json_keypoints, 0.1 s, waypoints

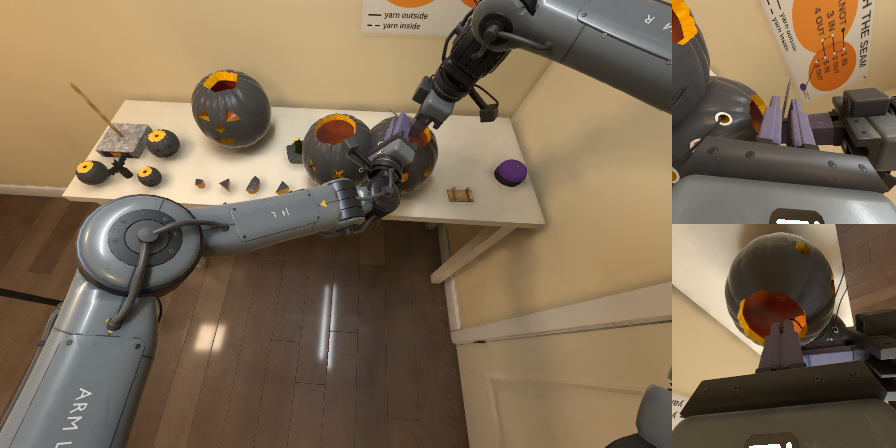R 628 -298 211, 25 14 -96, -79 60 -12, 4. L 639 -264 224, 84 -53 3, -33 -47 82, 13. Base. Camera 222 -15 635, 45 -11 -89, -24 -97 0
{"right": {"points": [597.9, -314.8, 326.0, 637.6, -305.4, 212.6, 618.7, -291.2, 209.6]}, "left": {"points": [537.8, -200.2, 220.7, 633.7, -272.2, 237.7, 644.5, -256.6, 210.7]}, "base": [0.0, 0.0, 0.000]}

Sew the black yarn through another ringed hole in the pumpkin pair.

{"right": {"points": [597.9, -314.7, 326.0, 636.2, -304.3, 212.3, 620.1, -292.2, 209.8]}, "left": {"points": [531.0, -196.9, 220.4, 627.0, -268.8, 237.6, 637.7, -253.4, 210.4]}, "base": [0.1, -0.6, 0.000]}
